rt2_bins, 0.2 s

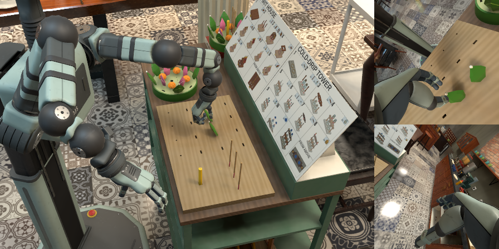R 443 -332 438, 0 0 -100, 100 0 0, 81, tips 13 -10 103, 18 89 104, 3 90 105, -11 90 102. L 461 312 113, 36 18 -91, 82 41 41, 24, tips 13 -21 105, 20 -58 106, 5 -58 106, -8 -34 55. Base. Camera 695 -876 1214, -19 71 -68, 97 24 -2

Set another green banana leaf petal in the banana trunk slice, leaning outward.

0 128 128 128 128 128 128 0 128 128 128 128 128 128 128 128 128 128 128 128 128 128 128 128 128 128 177 128 128 128 128 128 128 128 128 128 128 128 128 128 128 128
